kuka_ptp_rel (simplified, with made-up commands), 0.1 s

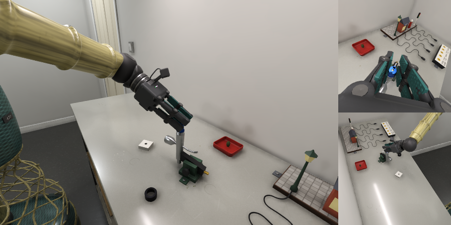R joints 139 47 39 112 -121 -76 -74, 818 -403 1021, 61 -53 -58, -66 -75 0, 19. Torso joints 503. Camera 655 -761 1225, 30 86 -42, 95 -32 1

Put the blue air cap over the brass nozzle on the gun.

GRIP(0.0)
